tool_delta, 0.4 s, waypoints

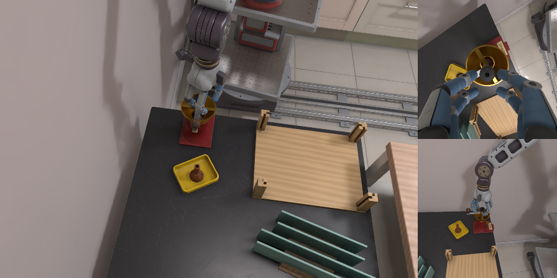R 30 742 580, 0 100 0, 57 0 82, 34, tips 18 -25 147, 18 25 147, -18 25 146, -18 -25 147. Base. Camera 929, 5 85 52, 100 -6 0

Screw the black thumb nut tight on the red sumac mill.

R500500500500500498497t500503500i500498500m500500500r500502500
